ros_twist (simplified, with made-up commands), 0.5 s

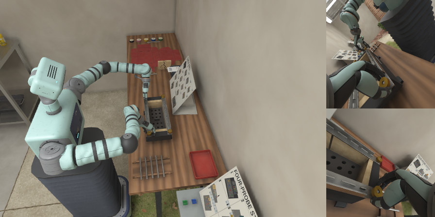R 445 69 993, 0 -1 -100, 90 -43 1, 28, tips 12 19 104, 20 61 105, 5 59 105. L 447 407 995, 0 0 -100, 6 100 0, 27, tips 16 -20 105, 20 -59 105, 6 -60 105. Base. Camera 428 -725 2026, 9 69 -72, 99 -13 0

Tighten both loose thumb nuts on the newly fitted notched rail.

right_twist: {linear: {x: -0.001, y: 0.001, z: -0.002}, angular: {x: 0.01, y: 0.01, z: 1.21}}
right_gripper: {position: 0.029}
right_thumb: {thumb_x: 0.000, thumb_y: 0.000, thumb_z: 0.002}
right_index: {index_x: 0.000, index_y: 0.000, index_z: 0.000}
right_middle: {middle_x: 0.000, middle_y: 0.003, middle_z: 0.000}
left_twist: {linear: {x: 0.000, y: 0.000, z: 0.000}, angular: {x: 0.01, y: -0.01, z: 1.22}}
left_gripper: {position: 0.029}
left_thumb: {thumb_x: -0.004, thumb_y: 0.002, thumb_z: 0.000}
left_index: {index_x: 0.000, index_y: -0.003, index_z: 0.000}
left_middle: {middle_x: 0.000, middle_y: -0.001, middle_z: 0.002}
cmd_vel: {linear: {x: 0.000, y: 0.000}, angular: {z: 0.000}}
